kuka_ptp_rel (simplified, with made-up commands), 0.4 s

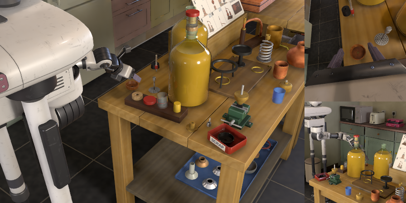R joints -98 81 94 124 -50 -56 135, 722 252 54, 70 12 -70, 16 -99 0, 74. Torso joints 484. Base. Camera -134 -722 802, 59 58 -56, 70 -72 -1

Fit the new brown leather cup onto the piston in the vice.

PTP_REL {A1 -0.08, A2 -0.55, A3 0.78, A4 -0.22, A5 0.90, A6 0.41, A7 -0.02}
